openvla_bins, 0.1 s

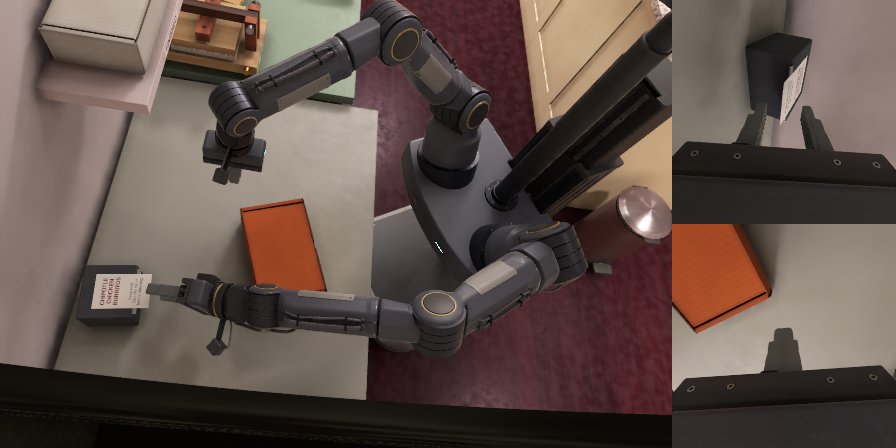R -211 -99 980, -19 41 89, -98 -16 -14, 0. L -347 135 930, -97 -8 25, -20 -38 -90, 40. Base. Camera 1027, 15 -40 -90

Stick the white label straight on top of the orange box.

128 128 128 128 128 128 1 123 127 127 128 128 128 92 128 128 128
